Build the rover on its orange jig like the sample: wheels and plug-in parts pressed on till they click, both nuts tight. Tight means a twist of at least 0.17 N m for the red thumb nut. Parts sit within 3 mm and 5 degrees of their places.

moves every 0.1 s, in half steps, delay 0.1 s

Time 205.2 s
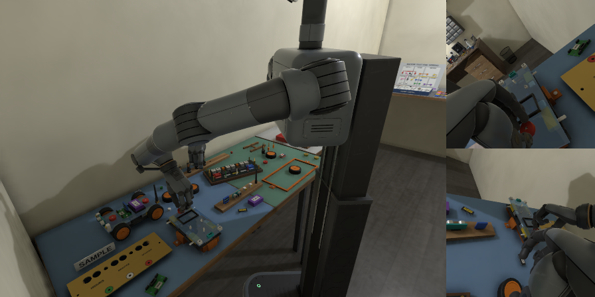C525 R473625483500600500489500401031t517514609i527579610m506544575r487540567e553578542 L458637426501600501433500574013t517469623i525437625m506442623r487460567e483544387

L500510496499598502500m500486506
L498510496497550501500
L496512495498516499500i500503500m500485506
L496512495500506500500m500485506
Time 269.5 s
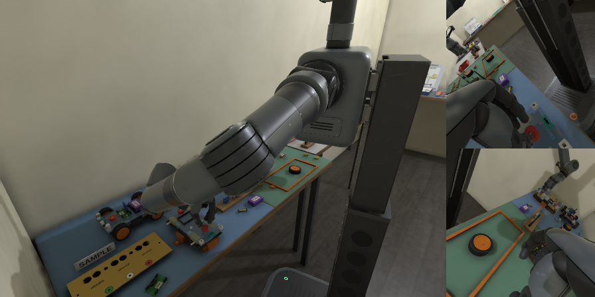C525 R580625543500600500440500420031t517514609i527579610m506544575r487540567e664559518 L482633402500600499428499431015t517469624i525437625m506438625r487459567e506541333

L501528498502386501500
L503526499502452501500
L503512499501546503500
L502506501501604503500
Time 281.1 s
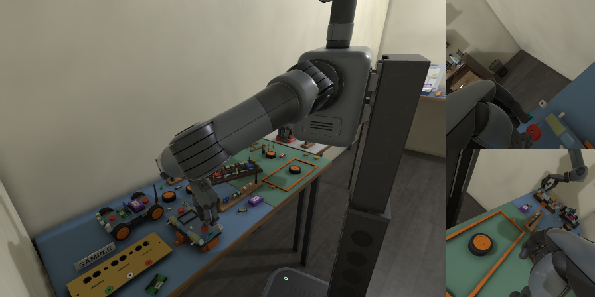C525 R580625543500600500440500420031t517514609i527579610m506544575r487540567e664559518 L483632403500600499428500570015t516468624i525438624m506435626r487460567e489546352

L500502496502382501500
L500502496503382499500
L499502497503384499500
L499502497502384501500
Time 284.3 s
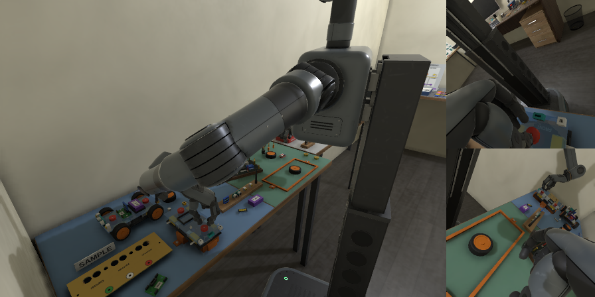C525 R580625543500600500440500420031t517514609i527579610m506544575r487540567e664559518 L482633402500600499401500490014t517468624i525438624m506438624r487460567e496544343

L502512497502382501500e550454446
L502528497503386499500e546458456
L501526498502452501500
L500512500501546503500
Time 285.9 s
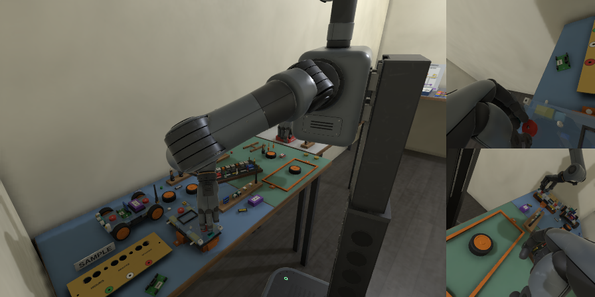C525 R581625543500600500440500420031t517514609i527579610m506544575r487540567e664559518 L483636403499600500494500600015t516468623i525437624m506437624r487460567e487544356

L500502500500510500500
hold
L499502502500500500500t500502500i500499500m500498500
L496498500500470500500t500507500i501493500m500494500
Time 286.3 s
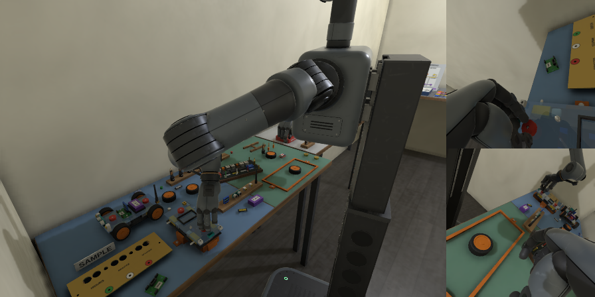C525 R580625543500600500440500420031t517514609i527579610m506544575r487540567e664559518 L483636403499600500503500600015t517468623i525438624m506437624r487460567e486543356

L492492497500428500500i501492500m500494500
L494492494501404498500
L496496495501398498500i500499500
L499500497501398498500
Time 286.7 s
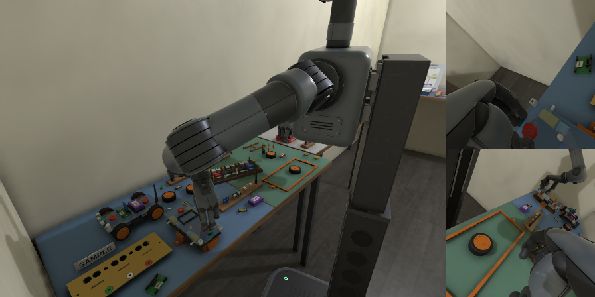C525 R580625543500600500440500420031t517514609i527579610m506544575r487540567e664559518 L482635402500600500452500588028t517475623i526430624m506431624r487460567e488545355

L501500498503398499500
L502500497502398501500
L500500496500398500500
L499500497501398498500
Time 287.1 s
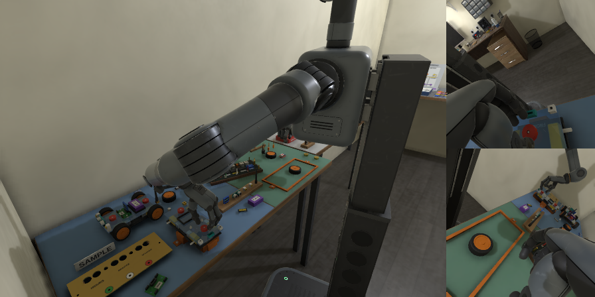C525 R581625543500600500440500420031t517514609i527579610m506544575r487540567e664559518 L482635402499600499404500530028t517475623i526431624m506431624r487460567e492546348

L501500498503398499500
L502500497502398501500e539460449
L504500498502398501500
L503504499502396501500
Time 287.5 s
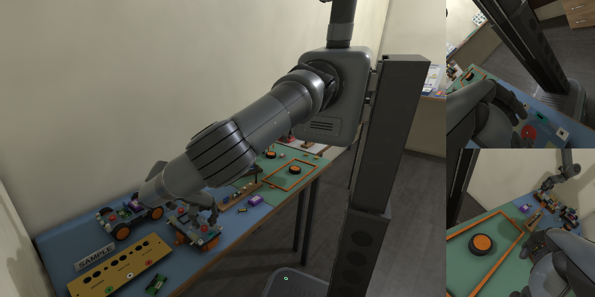C525 R580625543500600500440500420031t517514609i527579610m506544575r487540567e664559518 L482635402500600499411499455028t517475623i526431624m506431624r487460567e500541338

L503508499502398501500
L503508499502428501500
L503504499502470501500
hold
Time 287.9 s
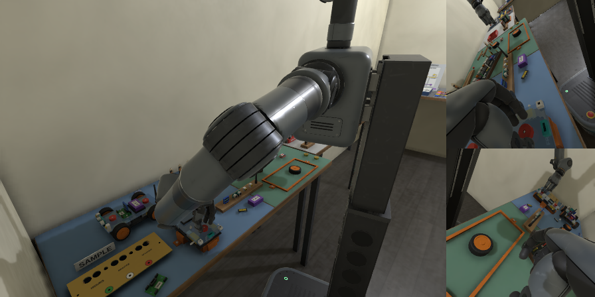C525 R581625543500600500440500420031t517514609i527579610m506544575r487540567e664559518 L482636402500600499453499412028t517475623i526431624m506431624r487460567e508533331

L500500500
hold
L500506500
L498512503503500499500
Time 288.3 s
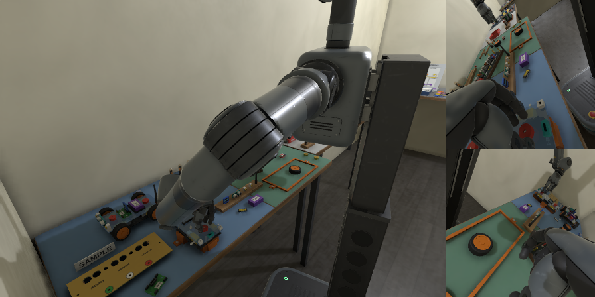C525 R580625543500600500440500420031t517514609i527579610m506544575r487540567e664559518 L482636402500600499453499412028t517475623i526431624m506431624r487460567e508532330

L498514503
L499512502
L500508500
hold
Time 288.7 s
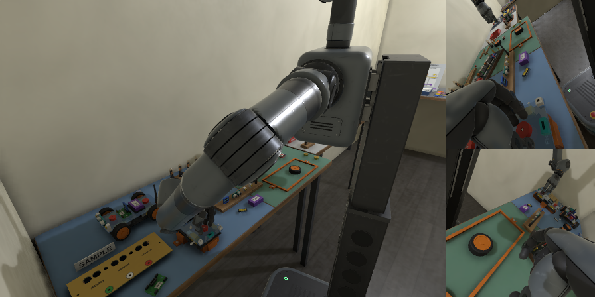C525 R580625543500600500440500420031t517514609i527579610m506544575r487540567e664559518 L482639402500600501453501412028t517475623i526431624m506431624r487460567e508535331

L500500500
hold
Lt500499500m500501500
Lt500495500i500504500m500505500
hold
Li500504500m500505500
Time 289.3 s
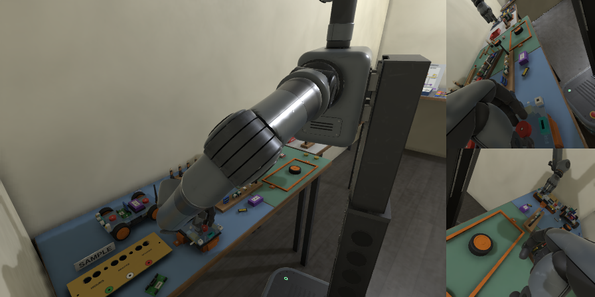C525 R580625543500600500440500420031t517514609i527579610m506544575r487540567e664559518 L482639402500600501453501412025t517474623i525432624m506433624r487460567e508535331

Lt500502500i500504500m500505500
Lt500502500i500504500m500505500
Lt501486496i500505498m500505497r500500499
Lt504465486i499513495m500513493r500500497
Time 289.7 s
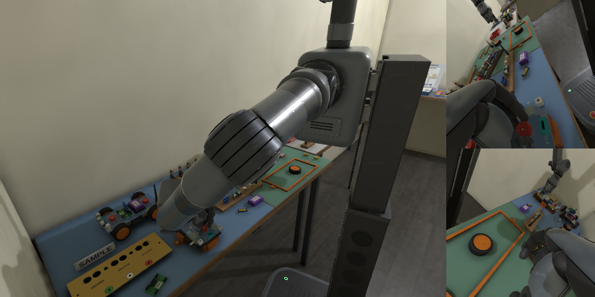C525 R581625543500600500440500420031t517514609i527579610m506544575r487540567e664559518 L482639402500600501453501412021t516474624i525437625m506438625r487460567e508535331

Lt508450472i498522490m500521488
Lt508452472i498525489m500522488r500500497
L500500500500502500500i498527488m500523487r500500497
L502502501499528502500r500500497
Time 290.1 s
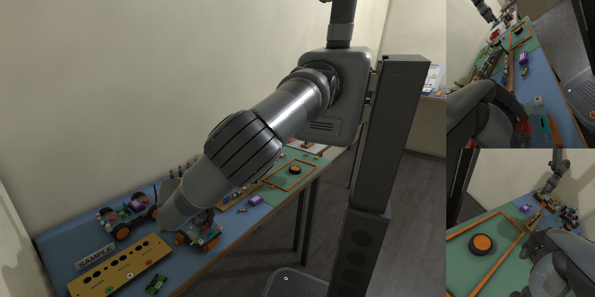C525 R580625543500600500440500420031t517514609i527579610m506544575r487540567e664559518 L482639402500600501453501412014t515468622i525436624m506439624r487460564e508536331

L499502502499564502500t510454472r500500497
L497502501500560500500r500500497
L497502501500530500500
Lr500499498
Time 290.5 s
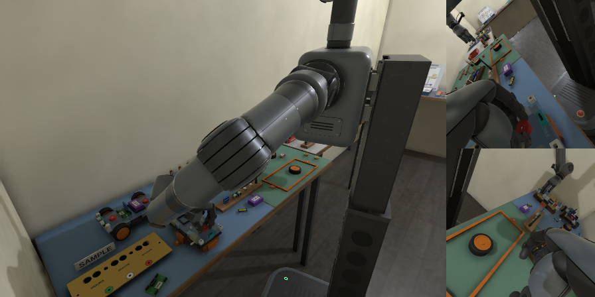C525 R581625543500600500440500420031t517514609i527579610m506544575r487540567e664559518 L482639402500600501428501431014t516468622i525436624m506440623r487459560e504540334

L501502498
hold
L500502500499534502500r500499499
L502502501499582502500
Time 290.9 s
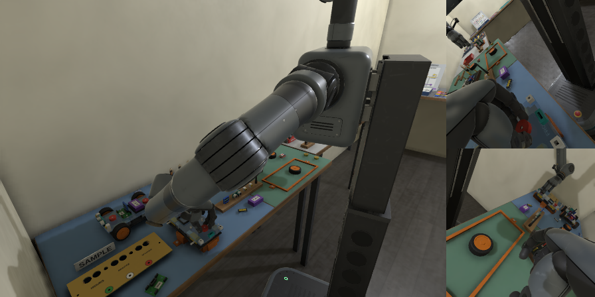C525 R581625543500600500440500420031t517514609i527579610m506544575r487540567e664559518 L482639402500600501425501433014t517468622i525436624m506440623r487459558e504540335

L499504502499610502500
L498504503497616501500
L497504501497584501500
L497504501499538502500
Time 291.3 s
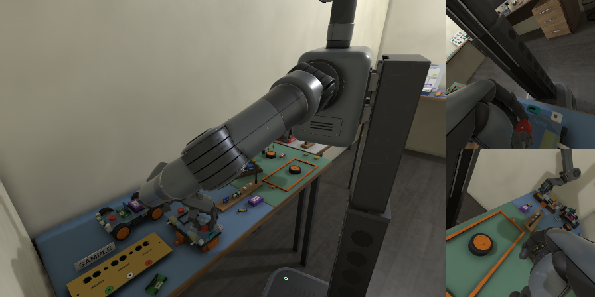C525 R580625543500600500440500420031t517514609i527579610m506544575r487540567e664559518 L482639402500600501400500498014t517468622i525436624m506440623r487458557e495546345

hold
hold
L498504499500476500500
L499504497500454500500
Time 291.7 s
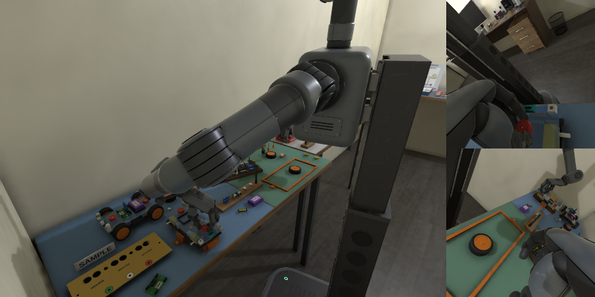C525 R581625543500600500440500420031t517514609i527579610m506544575r487540567e664559518 L482639403500600501401500514014t518468622i525436624m506440623r487458557e493547347

L499504497502464501500
hold
hold
L498504499499498502500
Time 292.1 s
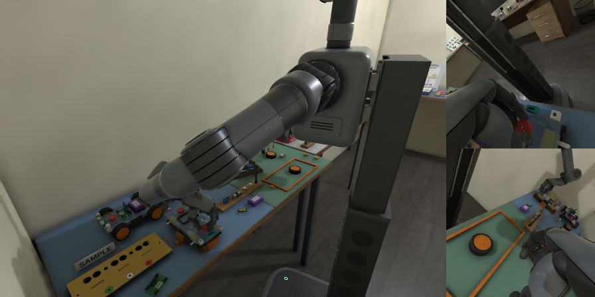C525 R581625543500600500440500420031t517514609i527579610m506544575r487540567e664559518 L482639402500600501400500492014t517468622i525436624m506440623r487458557e496546344

hold
hold
Lt505463483i498521492m500516492
Lt501486496i499507498m500506498
Lt500501500i500499500m500499500
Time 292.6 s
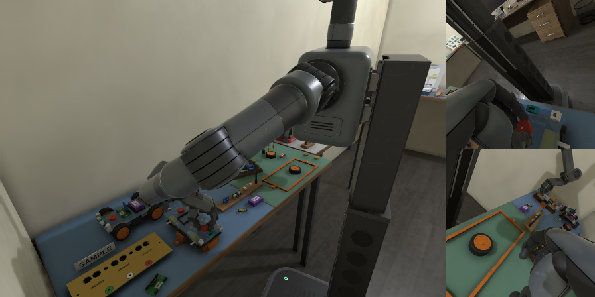C525 R581625543500600500440500420031t517514609i527579610m506544575r487540567e664559518 L481639402500600500400500492014t517469623i525436624m506440623r487458557e496546344

Li500499500
Lt500501499i500498500m500499499
Lt500501499i500498500m500499499
Lt500505500i501494500m500495500r500501501
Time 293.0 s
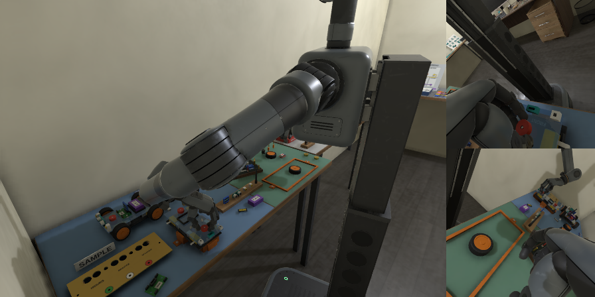C525 R581625543500600500440500420031t517514609i527579610m506544575r487540567e664559518 L481639402500600500400500492019t517471623i525434624m506437624r487458557e496546344

Lt500505501i501493501m500494501r500501505
Lt500503501i501493501m500494501r500501505
Li501493501m500497501r500501506
Li501493501m500499500r500501505
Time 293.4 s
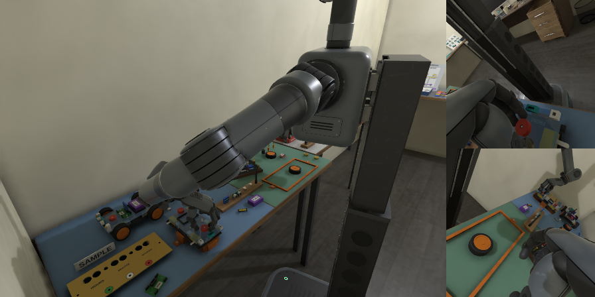C525 R581625543500600500440500420031t517514609i527579610m506544575r487540567e664559518 L481639402500600500400500492028t517476623i526430624m506431624r487459562e496546344

Li500498501r500501504
Lt500495499i500501500m500502499r500500502
Lt501487497i500505499m500506498r500499498
Lt502480495i499509498m500509497r500500497
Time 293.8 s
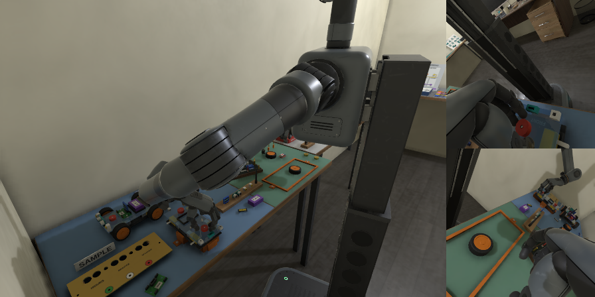C525 R581625543500600500440500420031t517514609i527579610m506544575r487540567e664559518 L481639402500600500400500492026t517473623i526430624m506432624r487460566e496546344

L500502500m500508498r500500497
L500496500t500509502i500498501m500495502r500500503
L503488499t499511502m500494502
L503484499t499511502i500498501m500494502r500500503
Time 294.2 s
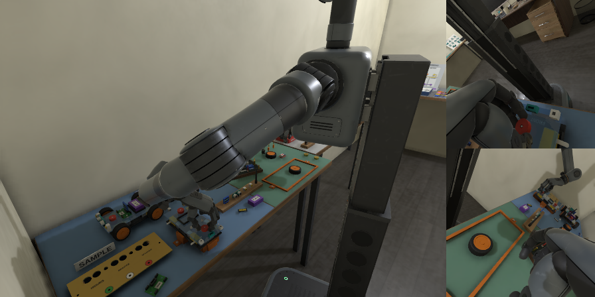C525 R580625543500600500440500420031t517514609i527579610m506544575r487540567e664559518 L481639402500600500400500492022t517471623i525431624m506433624r487460565e496546344

L501490498t500504501m500498501
Lt500499500m500501500
L500500500i500501500
hold
hold
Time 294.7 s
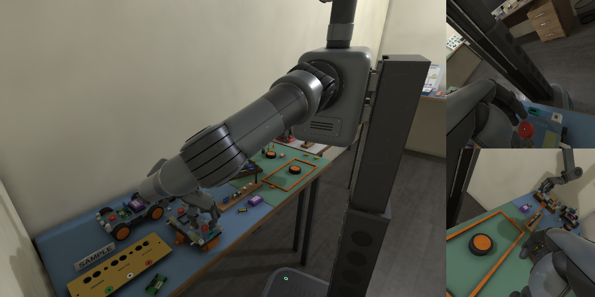C525 R580625543500600500440500420031t517514609i527579610m506544575r487540567e664559518 L481637402500600500400500492029t517476624i526431625m506431625r487460567e496545343

L501496498
L501494498
L500494500498500499500
Lt500499500
L500500500
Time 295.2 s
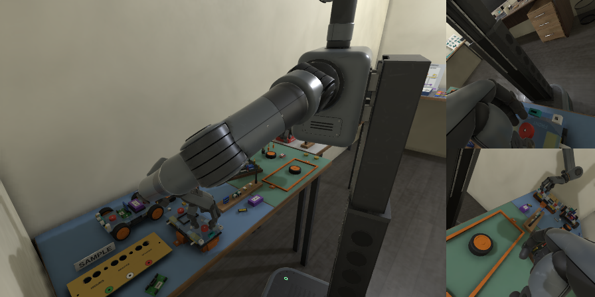C525 R581625543500600500440500420031t517514609i527579610m506544575r487540567e664559518 L482636402500600500400500492029t517476624i526431625m506431625r487460567e496544343

hold
hold
L503506499
L503514499
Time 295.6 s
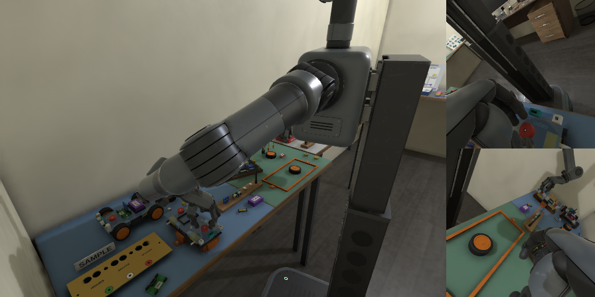C525 R580625543500600500440500420031t517514609i527579610m506544575r487540567e664559518 L482636402500600500400500492028t517476624i526431625m506431625r487460567e496544343

L502516501503500499500
L500512500
L498506499
Li500499500
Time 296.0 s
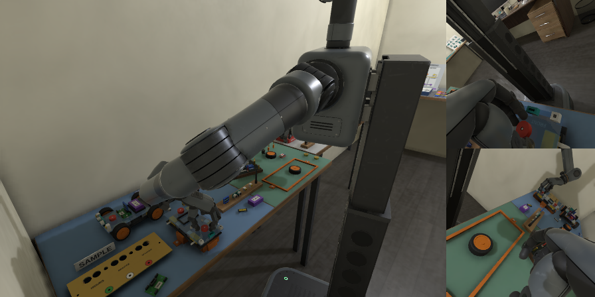C525 R580625543500600500440500420031t517514609i527579610m506544575r487540567e664559518 L482639402500600501400500492028t517476624i525432625m506431625r487460567e496546343

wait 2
Lt500494500i500505500m500506500
hold
Lt500494500i500505500m500506500
Lt500494500i500500499m500506500
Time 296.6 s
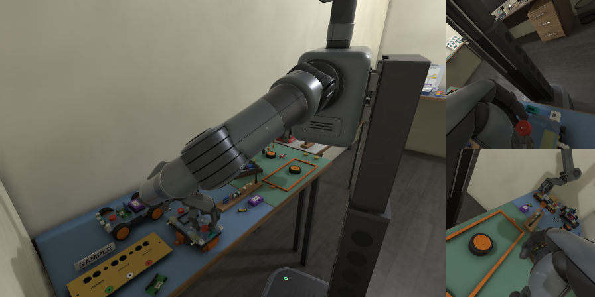C525 R580625543500600500440500420031t517514609i527579610m506544575r487540567e664559518 L482639402500600501400500492021t516472624i525434625m506435625r487460567e496546343

Lt502482494i499509497m500509496r500500499
Lt505463482i498519493m500517490r500500497
Lt507455475i498524491m500522487
Lt506462480i498520492m500519490r500500497
